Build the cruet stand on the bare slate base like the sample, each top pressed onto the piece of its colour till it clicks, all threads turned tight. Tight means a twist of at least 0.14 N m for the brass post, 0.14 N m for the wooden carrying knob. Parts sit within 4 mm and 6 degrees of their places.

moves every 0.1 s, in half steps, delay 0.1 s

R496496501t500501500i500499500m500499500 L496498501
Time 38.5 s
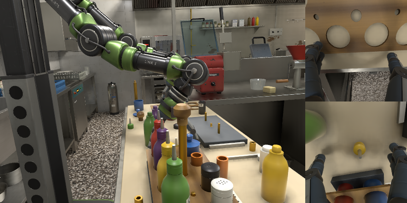C513 R512573411500600500600500494126t500425646i512574647m488574647e453489440 L530574565500600500400500506126t500575645i512426647m488426647e466488569

R501494494499492494500t500509500i500491500m500491500 L508494499500490498500
R505488481496480485500t500512500i500488500m500488500 L529486497499476494500
R511476473492466474500t500511500i500489500m500489500 L550474494498454489500
R512462476488452465500t500510499i500490499m500490499 L558462492497436483500
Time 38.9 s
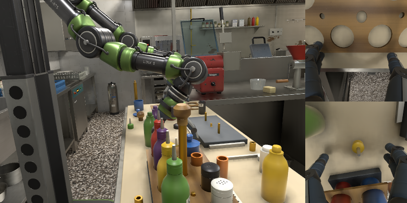C513 R513572409506600499600494502109t500436646i512562647m488562647e449493441 L534572564502600500400502496126t500575645i512426647m488426647e469484570

R504448490486444465500t500511500i500489500m500489500 L554450491495422481500
R488438508483440469500t500511500i500489500m500489500 L542442491491414480500
R461428518481434481500t500512500i500488500m500488500 L522436491489410482500
R430422521481428493500t500511500i500489500m500489500 L503432492486408487500
